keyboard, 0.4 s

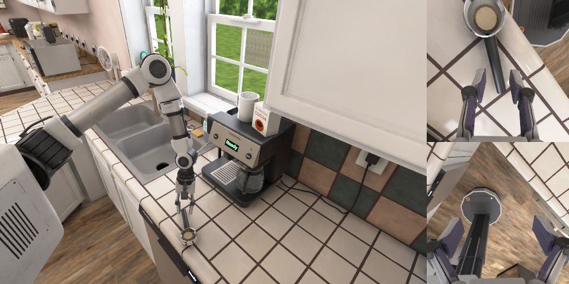R 22 388 -51, 0 100 0, -5 0 -100, 96. L -105 716 564, -6 96 -29, -100 -6 -1, 35. Camera 786, 1 57 82, 100 -1 0

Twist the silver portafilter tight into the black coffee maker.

L> a9 f6 w27 i2 q11 j1
